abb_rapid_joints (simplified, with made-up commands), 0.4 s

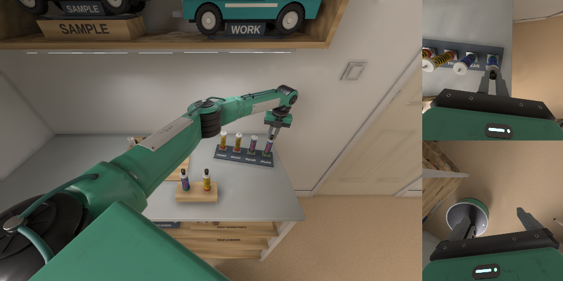R joints 12 78 -16 126 -102 93 -142, 413 -429 145, 0 0 -100, 0 -100 0, 110. L joints 85 6 -85 38 84 -88 -134, 796 89 160, -1 0 -100, 25 -97 0, 15. Torso joints 660. Base. Head 31 41. Camera 128 41 659, 64 38 -66, 51 -86 0
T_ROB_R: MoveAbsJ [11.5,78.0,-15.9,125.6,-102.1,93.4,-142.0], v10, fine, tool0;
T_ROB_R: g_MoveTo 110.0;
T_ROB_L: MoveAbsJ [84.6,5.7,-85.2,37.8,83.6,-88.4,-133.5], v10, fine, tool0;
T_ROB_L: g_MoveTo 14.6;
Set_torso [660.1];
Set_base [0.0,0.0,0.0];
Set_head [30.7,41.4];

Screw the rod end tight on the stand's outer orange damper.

T_ROB_L: MoveAbsJ [84.6,5.5,-85.0,37.5,83.3,-88.6,-129.9], v10, fine, tool0;
T_ROB_L: g_MoveTo 24.7;
Set_base [0.0,-0.1,0.0];
Set_head [30.5,41.4];
